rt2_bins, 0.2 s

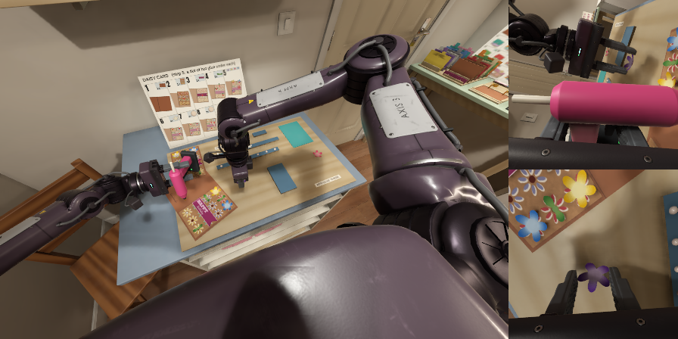R 447 -107 58, 1 0 -100, 98 -19 1, 38. L 495 54 140, 1 -99 -12, -18 11 -98, 48. Base. Head -23 55. Camera 122 -26 599, 53 -22 -82, -38 -92 0

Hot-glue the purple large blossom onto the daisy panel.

0 127 133 128 128 128 133 176 159 116 131 128 128 128 146 128 128 128 128 128
